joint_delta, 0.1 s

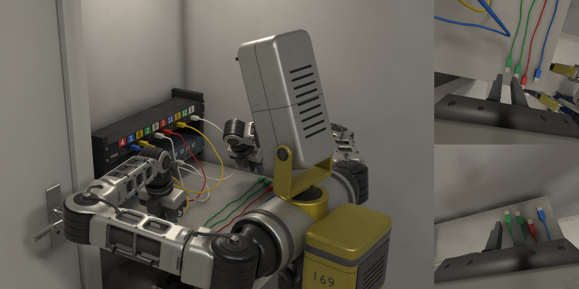R joints 83 61 -83 91 50 -107 109, 483 -476 57, 6 -64 -77, -100 -9 0, 20. L joints 98 22 -91 99 99 -77 -7, 424 -11 68, 3 -24 -97, -99 -11 -1, 18. Torso joints 322. Base. Camera -525 983 832, 58 -73 -37, -78 -63 0

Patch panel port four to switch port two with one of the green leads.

R467521493503480556494500 L475495485502473521505500
